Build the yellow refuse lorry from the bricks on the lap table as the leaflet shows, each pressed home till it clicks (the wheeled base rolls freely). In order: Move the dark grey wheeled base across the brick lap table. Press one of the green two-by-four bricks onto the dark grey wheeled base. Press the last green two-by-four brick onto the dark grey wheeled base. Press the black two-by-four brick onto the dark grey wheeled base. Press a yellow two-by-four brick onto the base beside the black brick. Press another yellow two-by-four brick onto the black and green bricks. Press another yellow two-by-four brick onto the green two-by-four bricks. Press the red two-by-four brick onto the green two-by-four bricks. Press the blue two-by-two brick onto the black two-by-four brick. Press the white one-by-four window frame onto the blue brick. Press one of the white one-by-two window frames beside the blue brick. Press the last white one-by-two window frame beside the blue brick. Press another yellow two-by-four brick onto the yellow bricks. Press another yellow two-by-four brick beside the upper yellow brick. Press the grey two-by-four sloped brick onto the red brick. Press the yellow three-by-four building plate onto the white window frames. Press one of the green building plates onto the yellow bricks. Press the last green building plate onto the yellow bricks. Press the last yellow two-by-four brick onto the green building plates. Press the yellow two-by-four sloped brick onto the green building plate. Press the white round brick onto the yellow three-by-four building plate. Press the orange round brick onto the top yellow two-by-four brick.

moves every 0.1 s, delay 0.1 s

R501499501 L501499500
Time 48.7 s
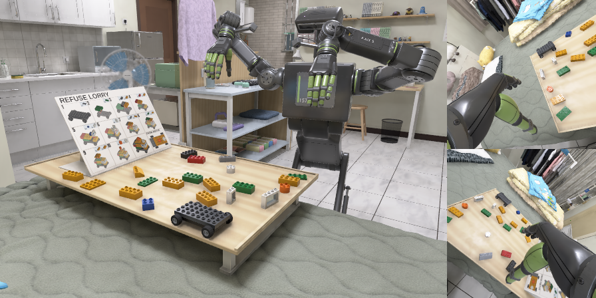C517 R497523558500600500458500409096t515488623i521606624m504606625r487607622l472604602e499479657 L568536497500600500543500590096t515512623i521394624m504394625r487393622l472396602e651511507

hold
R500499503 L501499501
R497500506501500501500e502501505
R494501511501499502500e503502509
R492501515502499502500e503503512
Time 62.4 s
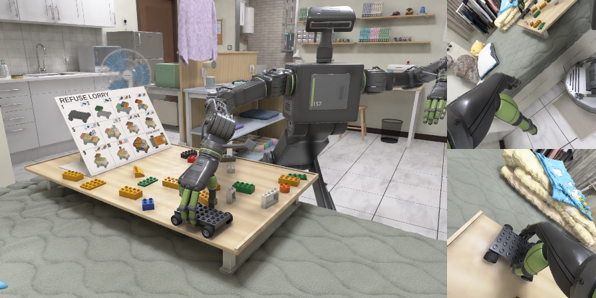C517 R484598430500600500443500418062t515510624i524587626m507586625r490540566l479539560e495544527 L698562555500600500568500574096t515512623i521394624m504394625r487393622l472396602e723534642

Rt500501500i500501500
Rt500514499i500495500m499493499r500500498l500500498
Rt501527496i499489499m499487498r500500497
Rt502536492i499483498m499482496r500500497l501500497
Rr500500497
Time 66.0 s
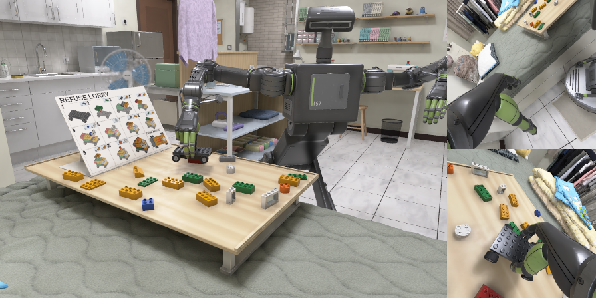C517 R470587524500600500490500400058t515512624i523584625m506585625r490543556l478542551e479523621 L698562556500600500568500574096t515512623i521394624m504394625r487393622l472396602e724533642

R499516506
hold
hold
hold
hold
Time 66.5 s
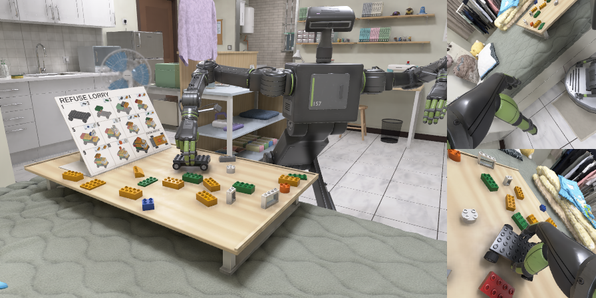C517 R469594528500600499492499400058t515512624i523584625m506584625r490543556l478542551e480523623 L698562555500600500568500574096t515512623i521394624m504394625r487393622l472396602e724533642

hold
hold
hold
R501500498
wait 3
R500504499501500499500
R500508499
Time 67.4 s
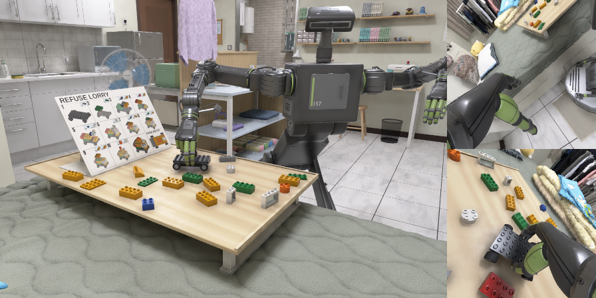C517 R469595528500600500492500400058t515512624i523584625m506584625r490543556l478542551e479523623 L698562555500600500568500574096t515512623i521394624m504394625r487393622l472396602e724533642

R500508499
R500505499
R500503500
hold
hold
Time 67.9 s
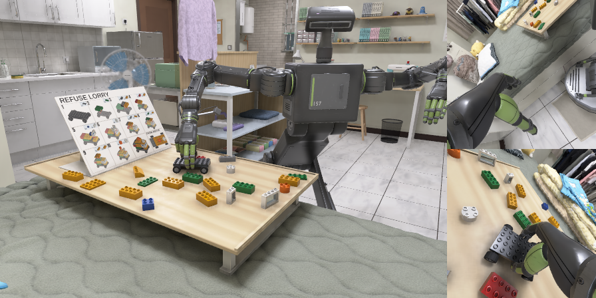C517 R469598528501600500492500400058t515512624i523584625m506584625r490543556l478542551e479524621 L698562556500600500568500574096t515512623i521394624m504394625r487393622l472396602e724533642

R500502500
hold
Rt501527495i499486499m500486498 L500499497
R500500500t500509499i500495500m500495499 L501494490
R500499501500500500500t500499500i500501500m500501500 L503490481500501500500
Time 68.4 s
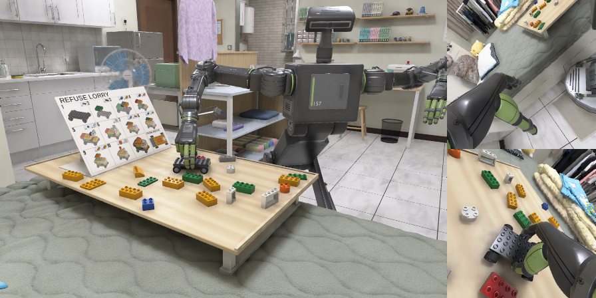C517 R469598528501600500492500400058t515512624i523584625m506585625r490543556l478542551e479524621 L698562555500600500568500574096t515512623i521394624m504394625r487393622l472396602e724533642

R500499501t500497500i500503500m500503500 L505495468500502500500
R500499500t500496500i500505500m500505500 L507504458500502500500
Rt500488500i500511500m500510500r500498504l500498504 L508512454500502500500
Rt500491500i500507500m500507500r500499504l500499503 L508516455500502500500
Rt500495500i500501500m500501500r500498507l501498506 L508517455500502499500
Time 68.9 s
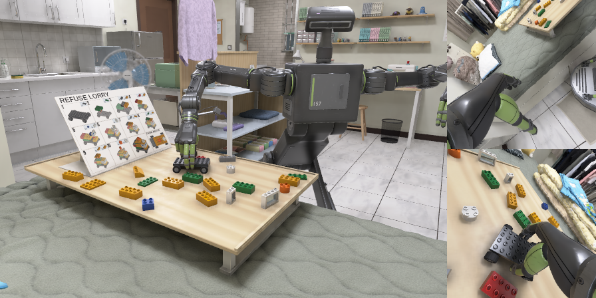C517 R469597528501600500492500400072t515505624i524592626m507591625r490542557l478541552e479524622 L700562537500600500570500572096t515512623i521394624m504394625r487393622l472396602e733531623

R500497499t500501500r500500504l501499504 L508517455500502499500
R500487499r500500503l500500503 L508517455499503500500
R502475500500499500500r500500502l500500502e504500507 L508518455
R510466501500494500500r500500502 L508519456500502499500
R519463502500489500500 L508521457500502499500
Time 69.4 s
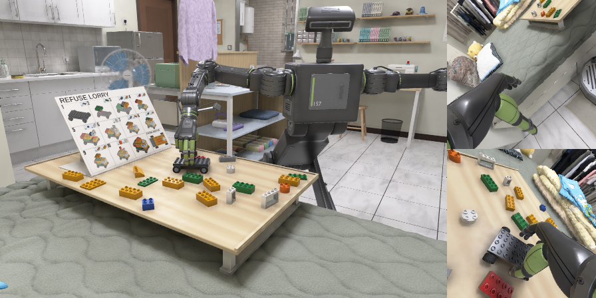C517 R469592528501600500493500400077t515501624i524593626m507593625r490541564l478540558e480523624 L704571513499600500573500569096t515512623i521394624m504394625r487393622l472396602e737531599

R526468502500485500500r500499501l501500501 L507524461499502499500
R529475502500483500500r500499501 L506524468
R529481502500482500500 L504521479499501500500
R529484503501482500500 L502517489
R530484503501482499500e497507496 L501510495
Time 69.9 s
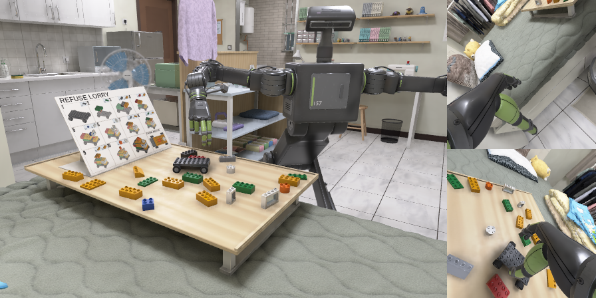C517 R483576530500600500520500402077t515501624i524593626m507593625r490540566l479539559e482523627 L707583494500600500575500566096t515512623i521394624m504394625r487393622l472396602e735536581

R530484503500482499500 L501502498500500499500e500498497
R529483502500483500500 Le500497499
R529484502500483500500
R529484502500482499500
R529484503501482499500 L500500500
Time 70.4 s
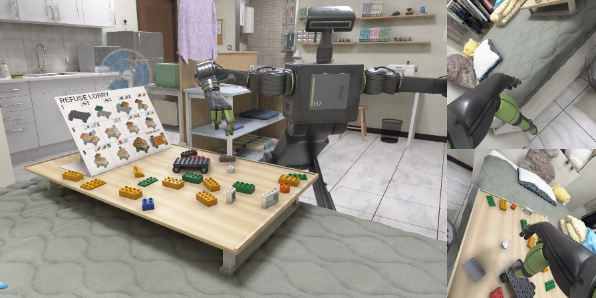C517 R498568531500600500549500413077t515501624i524593626m507593625r490540566l479539559e480526624 L707586493500600500575500566096t515512623i521394624m504394625r487393622l472396602e735536580

R529484503501483500500
R529486502500483500500
R528491502500483500500
R525497502500485500500
R518504501500489499500
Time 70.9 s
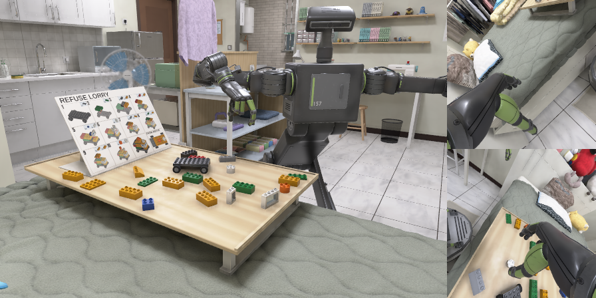C517 R515560533500600500577500436077t515501624i524593626m507593625r490540566l479539559e476527616 L707586493500600500575500566096t515512623i521394624m504394625r487393622l472396602e735536580

R511509501500493499500
R505507500
hold
R500500500
hold
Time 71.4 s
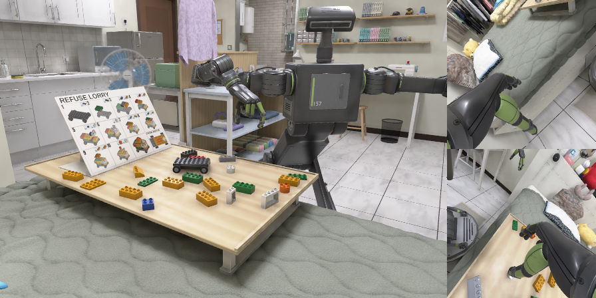C517 R521562533500600500584500446077t515501624i524593626m507593625r490540566l479539559e475527613 L707586493500600500575500566096t515512623i521394624m504394625r487393622l472396602e735536580

hold
Lr500502500
Li501500500m501500500r500520501l501508504
Li502500500r501552487l503537506
Li502500500m502500500r502561457l507561486
Lr502540448l506552460
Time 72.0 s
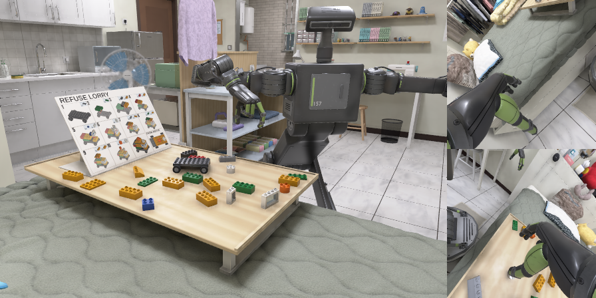C517 R521562533500600500584499446077t515501624i524593626m507593625r490540566l479539559e475527613 L707586493500600500575500566096t515512623i522395624m505394625r488420621l473410608e735536580

Lr502512463l504525456
Lr501501488l500503475
Lr500500498l500500492
Lr500500498l501500498
Ll501500498 B500499496
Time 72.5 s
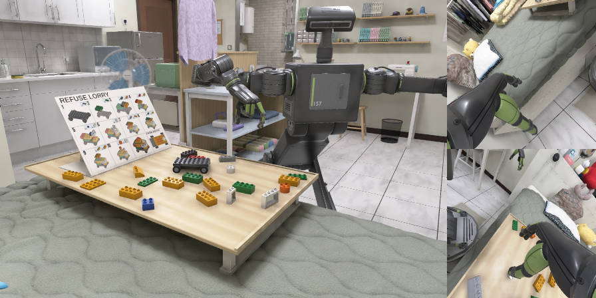C517 R521562533500600500584499446077t515501624i524593626m507593625r490540566l479539559e475527613 L707586493500600500575500566096t515512623i523394624m506394625r490460569l478461563e735536580

Lr500500498 B500498488
Lr500500498l500500498 B500497480
B499496472
Ll500500499 B499494464
Ll500499499 B499493456
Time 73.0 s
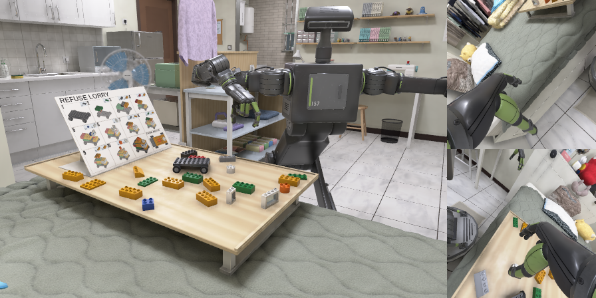C517 R516562538500600500581500441077t515501624i524593626m507593625r490540566l479539559e474527620 L700586487500600500579500562096t515512623i523394624m506394625r490460566l479462561e732536573

B499492450
B499491444
B499490438
B499489432
B499488428
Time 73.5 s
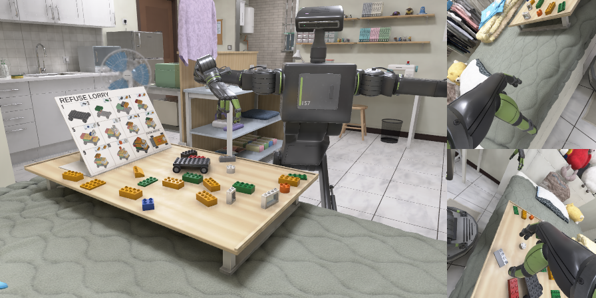C517 R501562557500600500567499426077t515501624i524593626m507593625r490540566l479539559e476527646 L670586470500600500589500545096t515512623i523394624m506394625r490460566l479461560e719536548

B498488425
B498488422
B498488420
B498487419
B498487419
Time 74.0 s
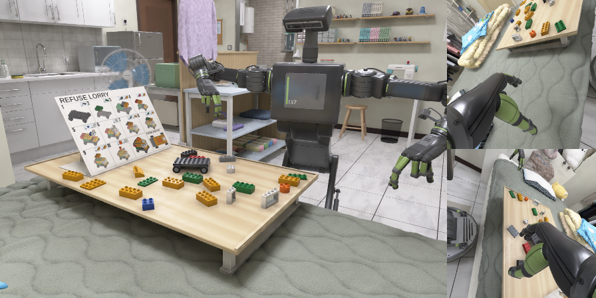C517 R485562588500600499543499410077t515501624i524593626m507593625r490540566l479539559e487527681 L623586456500600500599500517096t515512623i523394624m506394625r490460566l479461560e692536516

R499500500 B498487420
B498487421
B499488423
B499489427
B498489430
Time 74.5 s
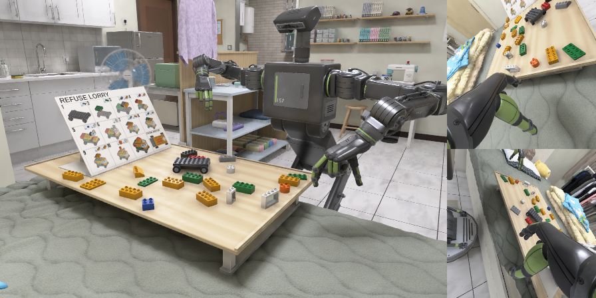C517 R480563622500600499517499401077t515501624i524593626m507593625r490540566l479539559e510527712 L576586457501600500599499489096t515512623i523394624m506394625r490460566l479461560e655536494

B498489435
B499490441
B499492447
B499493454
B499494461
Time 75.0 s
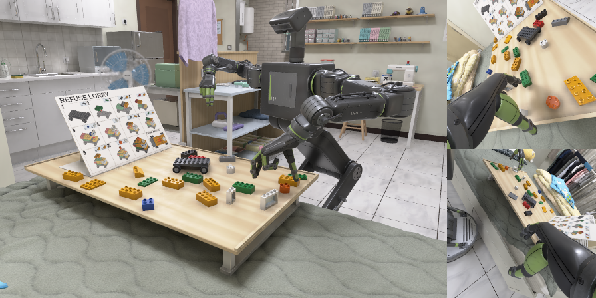C517 R483563654500600499490499401077t515501624i524593626m507593625r490540566l479539559e533527731 L532586470501600500593499463096t515512623i523394624m506394625r490460566l479461560e622536485

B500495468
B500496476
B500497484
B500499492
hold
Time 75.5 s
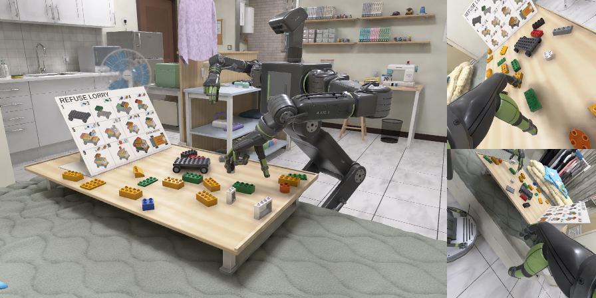C517 R487563667500600499479499402077t515501624i524593626m507593625r490540566l479539559e546527738 L515586478500600500588499453096t515512623i523394624m506394625r490460566l479461560e606536483

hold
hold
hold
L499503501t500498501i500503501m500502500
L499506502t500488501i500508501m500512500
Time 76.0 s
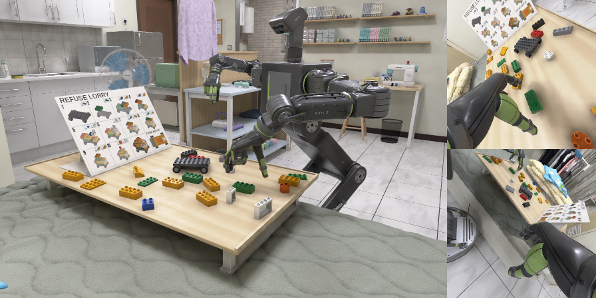C517 R488563667500600499478499402077t515501624i524593626m507593625r490540566l479539559e546527738 L514586478500600500588500453096t515512623i523394624m506394625r490460566l479461560e606536483

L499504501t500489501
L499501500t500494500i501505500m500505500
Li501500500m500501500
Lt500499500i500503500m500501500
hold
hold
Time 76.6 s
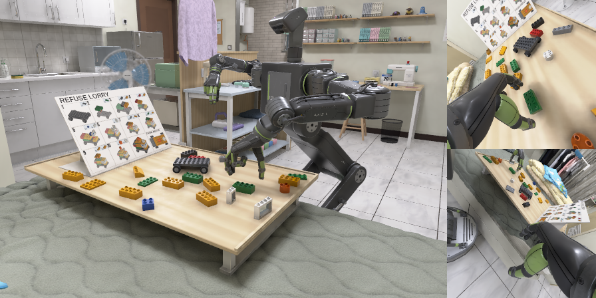C517 R488563667500600499478499402077t515501624i524593626m507593625r490540566l479539559e546527738 L514588479500600500588500453082t515501624i524405625m506405625r490460566l479461560e606536483

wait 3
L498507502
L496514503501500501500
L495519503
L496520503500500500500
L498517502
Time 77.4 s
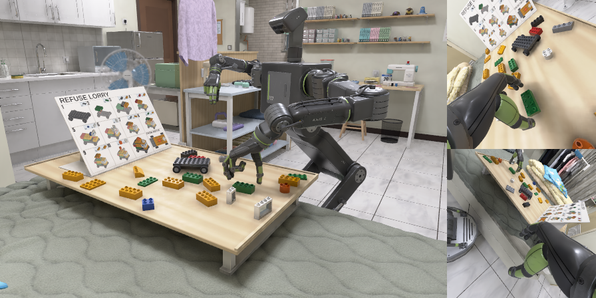C517 R488563667500600499478499402077t515501624i524593626m507593625r490540566l479539559e546527738 L513593480500600501588501453080t515500624i523406625m506405625r490460566l479461560e605538483

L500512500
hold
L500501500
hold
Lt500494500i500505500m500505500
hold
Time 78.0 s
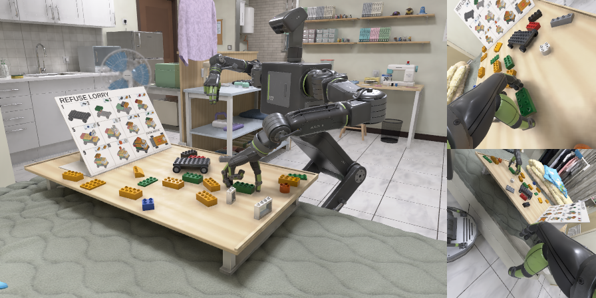C517 R488563667500600499478499402077t515501624i524593626m507593625r490540566l479539559e546527738 L512599480500600500588500453080t515500624i523406625m506405625r490460566l479461560e604540483

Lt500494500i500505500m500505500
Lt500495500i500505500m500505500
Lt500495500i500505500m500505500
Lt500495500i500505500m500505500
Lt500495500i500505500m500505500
